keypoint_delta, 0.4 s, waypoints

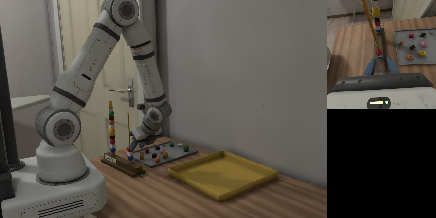R -120 499 1386, -43 76 49, 76 0 65, 34. Base. Camera 614, -1 24 97, 100 3 0

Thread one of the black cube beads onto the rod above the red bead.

R537525633531509521532509496
